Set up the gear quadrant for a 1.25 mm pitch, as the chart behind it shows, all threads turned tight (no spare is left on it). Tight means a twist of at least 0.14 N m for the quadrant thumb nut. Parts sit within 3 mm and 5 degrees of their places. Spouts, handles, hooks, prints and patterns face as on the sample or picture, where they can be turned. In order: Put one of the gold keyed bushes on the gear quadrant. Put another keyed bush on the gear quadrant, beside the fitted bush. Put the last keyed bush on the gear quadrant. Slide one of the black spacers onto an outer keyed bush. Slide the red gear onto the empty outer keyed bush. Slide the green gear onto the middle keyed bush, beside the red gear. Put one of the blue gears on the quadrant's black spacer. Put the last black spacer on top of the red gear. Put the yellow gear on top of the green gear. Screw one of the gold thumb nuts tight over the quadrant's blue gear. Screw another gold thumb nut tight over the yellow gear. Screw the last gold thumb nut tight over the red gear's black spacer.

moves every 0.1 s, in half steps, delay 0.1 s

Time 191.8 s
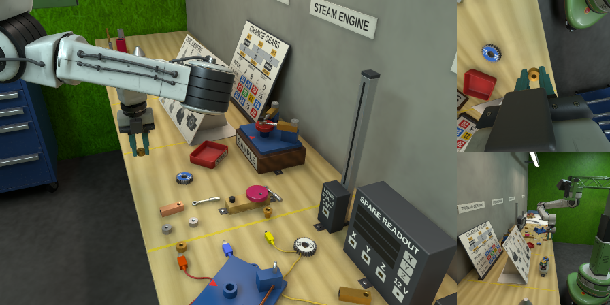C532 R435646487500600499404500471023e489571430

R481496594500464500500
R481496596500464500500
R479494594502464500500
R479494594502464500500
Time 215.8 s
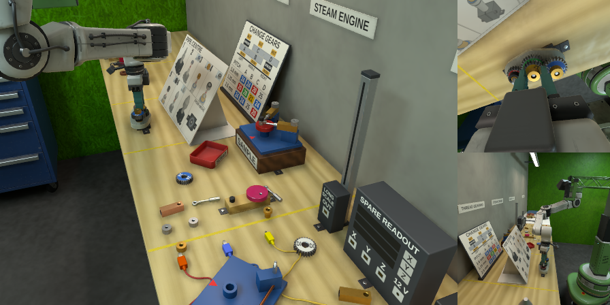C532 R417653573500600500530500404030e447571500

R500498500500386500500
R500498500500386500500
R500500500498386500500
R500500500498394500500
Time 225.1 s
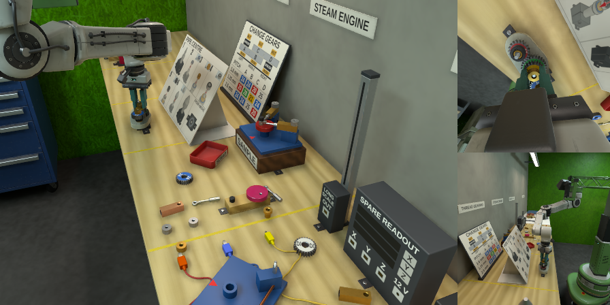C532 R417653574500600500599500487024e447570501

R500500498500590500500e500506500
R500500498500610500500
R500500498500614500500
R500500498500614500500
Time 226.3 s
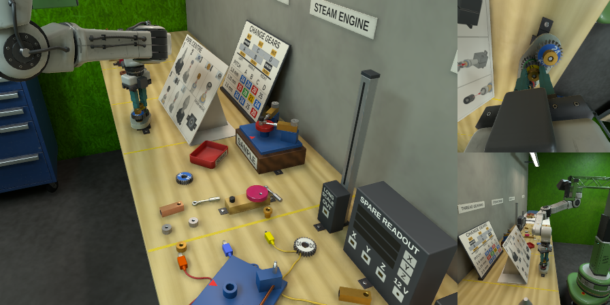C532 R417653574500600500427500432024e447572500

R500498500500612500500
R500498500500612500500
R500498500500612500500
R500498500500612500500
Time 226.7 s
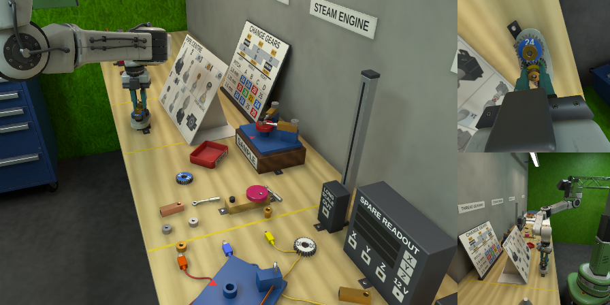C532 R417653574500600500402500517024e447573500

R500498500500612500500
R500498500500612500500
R500498500500612500500
R500498500500612500500
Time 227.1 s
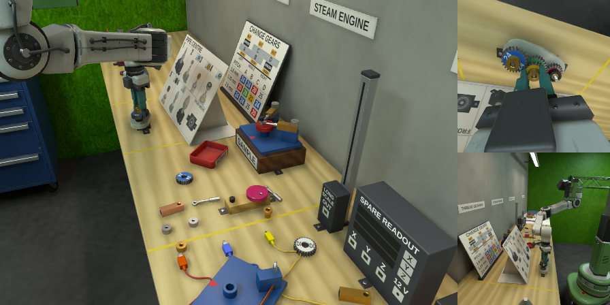C532 R416653574500600500437500578024e447574500

R500498500500610500500
R500498500500594500500
R500498500500578500500
R500498500500570500500
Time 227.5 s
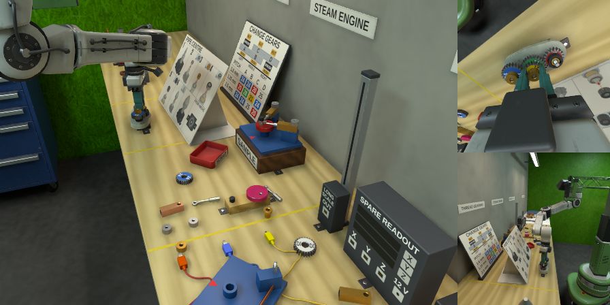C532 R416653574500600500512500599024e447574500

R500498500500564500500
R500498500500540500500
hold
hold
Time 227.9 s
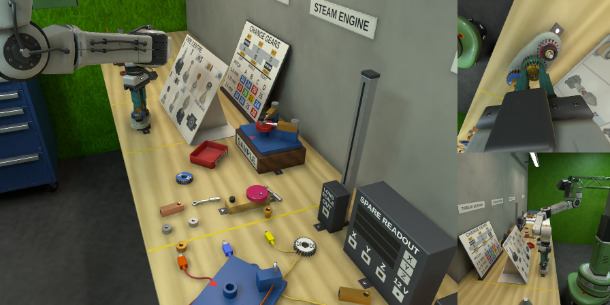C532 R417653574500600500540500592024e447574499

hold
R500498500500516500500
R500498500500530500500
R500498500500524500500
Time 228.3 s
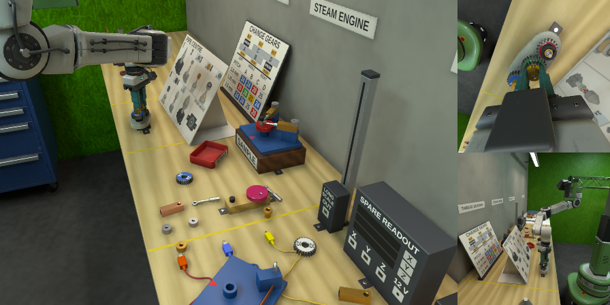C532 R417653574500600500549500587024e447574499

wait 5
R502498500
hold
hold
R502498500500518500500
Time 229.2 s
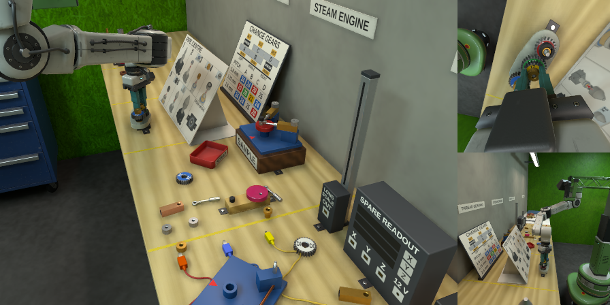C532 R417653574500600500552500585023e447575499

R502498500500530500500
R500498500500524500500
hold
hold
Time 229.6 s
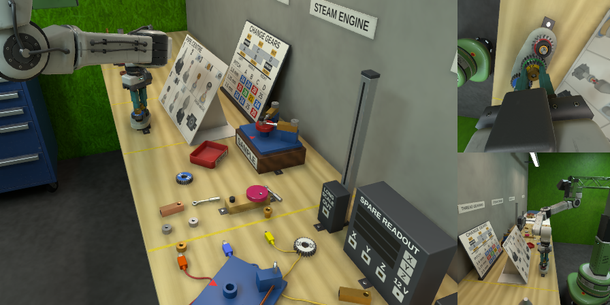C532 R417653573500600500563500577024e447575499

R500498500500502500510
R500498500500502500508
hold
hold
R500498500
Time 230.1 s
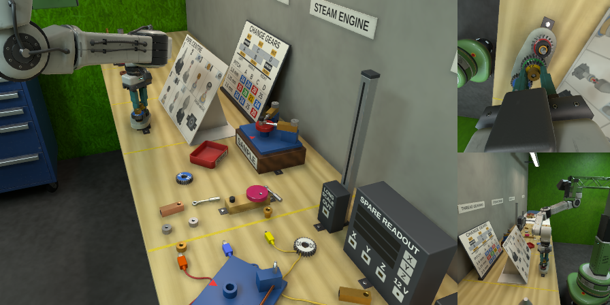C532 R417653574500600500564500577032e447575499

hold
hold
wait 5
R500484498
R501466494500498500507e513490494
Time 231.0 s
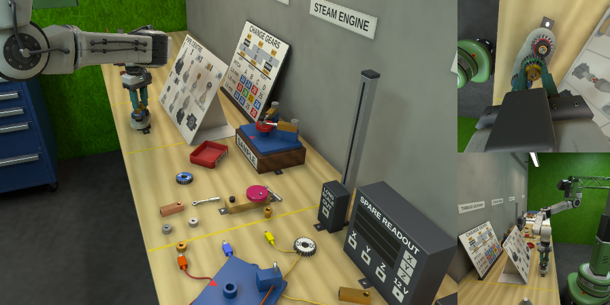C532 R417652573500600500564500577032e447574499

R509456475500486500500
R515460449500474500500
R526472426500468500500
R530486411500464500500
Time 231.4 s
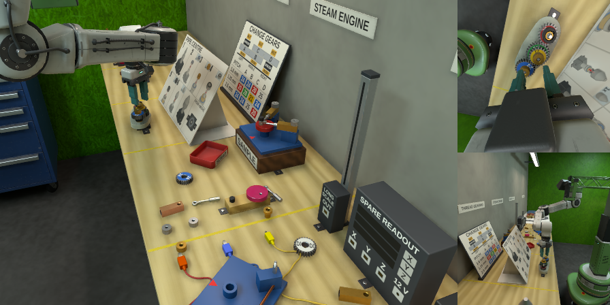C532 R420644564500600500551500586039e458571492

R531496405500462500500
R531500405500460500500
R531502405498460500500
R533504404498462500500
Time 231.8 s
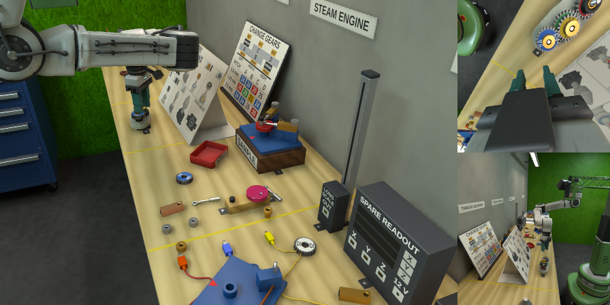C532 R426644547500600501528499596039e469570480

R533504404498462500500
R533504404498462500500
R531502405498462500500
R531502405500462500500
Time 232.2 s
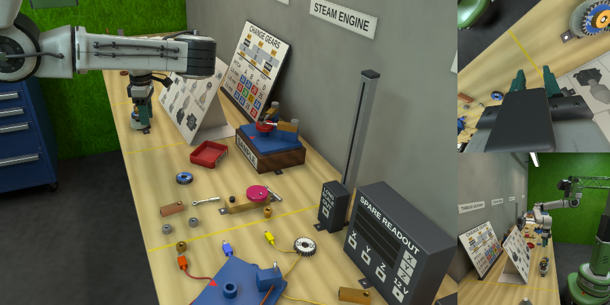C532 R433644526500600500501500600039e480569464

R531502405500462500500
R531504405498462500500
R531504405498462500500
R531502405500462500500
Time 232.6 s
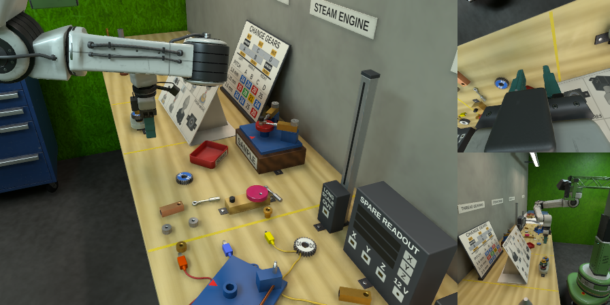C532 R439645506500600500473500596039e487565445

R531502407500462500500
R531502407498462500500
R531502405498462500500
R531502405500462500500
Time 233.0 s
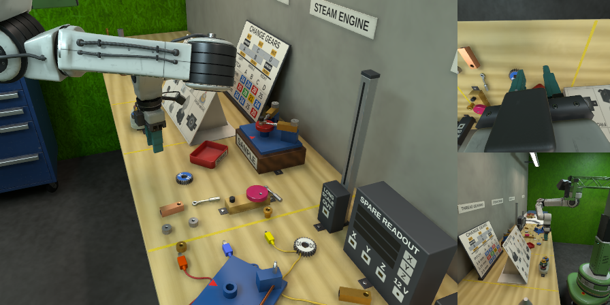C532 R446646486500600500447500585039e491560425

R531502405500462500500
R531502407500462500500
R531502407498462500500
R531502405498462500500
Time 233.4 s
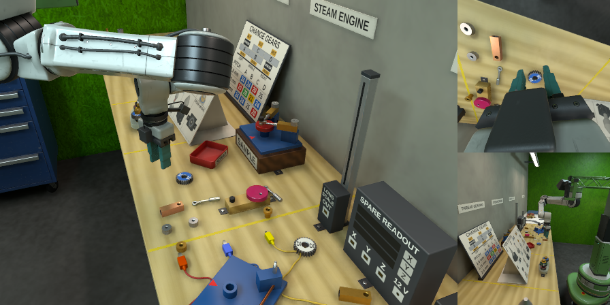C532 R454646463500600500423500564039e488549398

R531502405500462500500
R531502405500462500500e462440417
R533502406500462500500
R533502406500462500500e448458418
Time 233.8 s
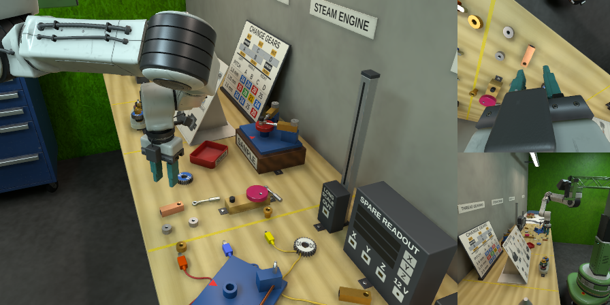C532 R460647446500600500410500543039e482541384

R531504405500462500500e436482408
R531506405500462498500e428496405
R531514407500460498500e427506413
R530522411500460500500e431512425
